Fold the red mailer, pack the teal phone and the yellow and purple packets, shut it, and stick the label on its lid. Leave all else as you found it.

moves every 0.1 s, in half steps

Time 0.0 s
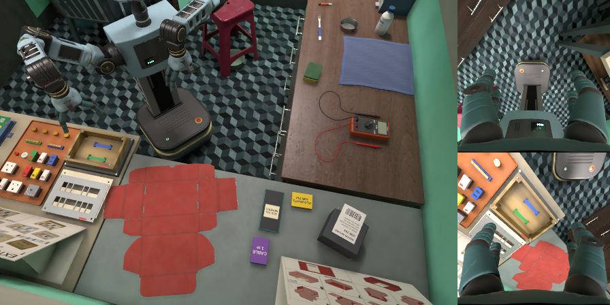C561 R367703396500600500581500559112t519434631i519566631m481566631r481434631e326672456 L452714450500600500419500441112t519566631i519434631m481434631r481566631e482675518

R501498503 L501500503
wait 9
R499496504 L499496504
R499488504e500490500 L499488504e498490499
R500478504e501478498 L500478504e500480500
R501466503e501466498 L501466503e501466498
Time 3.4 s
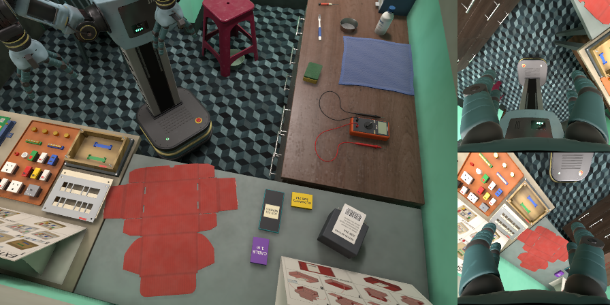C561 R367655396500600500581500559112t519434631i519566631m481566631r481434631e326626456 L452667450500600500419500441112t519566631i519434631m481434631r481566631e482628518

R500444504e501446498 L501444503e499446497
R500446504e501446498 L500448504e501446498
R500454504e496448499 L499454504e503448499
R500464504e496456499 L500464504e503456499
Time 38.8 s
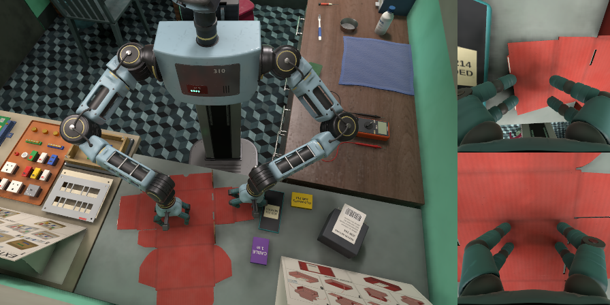C561 R447754320501599486400500494070t519457631i519543631m481544631r481457631e383683368 L510754334476597498403476494043t519528613i519469615m481469615r481528613e585697378

L479470499
Rm500501501r500493501 L477472500i500504497m500505496
L473472498
L468474499i500504497m500505496
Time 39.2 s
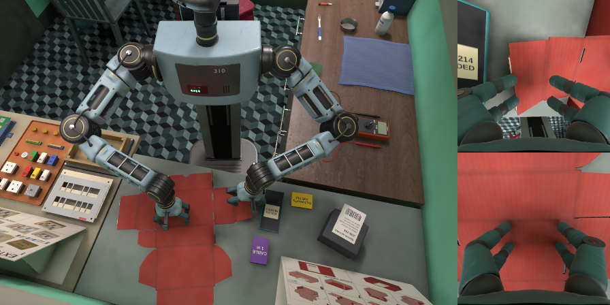C561 R447754320501599486400500494070t519457631i519543631m481545631r481458631e383683368 L508748334477597498403477494042t519528613i519470614m481470614r481528613e585696376

L468476499i500504497m500505496
Rm500500501 L496494500
L529516502
Rr500493500 L550540504
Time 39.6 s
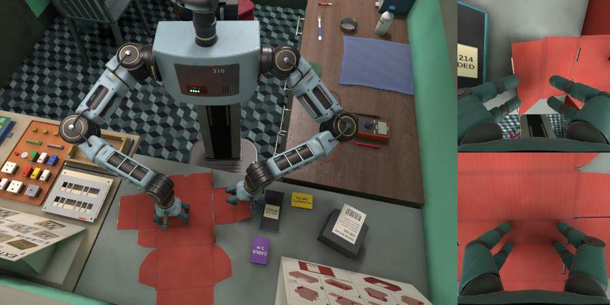C561 R446754320501599486400500494070t519457631i519543631m481543631r481456632e383683368 L508747334476597499403476494039t519528613i519473611m481473611r481528613e585695376

Rm500501501 L551552502
L533556502i500499501m500499501
Rm500501500 L513552500i500498502m500497503
L502536501
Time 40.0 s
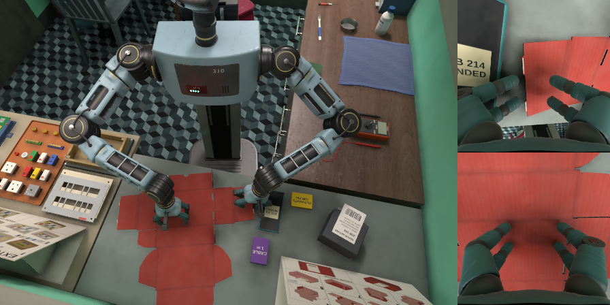C561 R446754320501599486400500494070t519457631i519543631m481543631r481456631e383683368 L514757335476597499403476494040t519528613i519473612m481473612r481528613e588696380

hold
Rm500501501r500495500 L498506499
Li500499501
Rm500502501
Rr500496500 Li500498501m500498501
L494504500
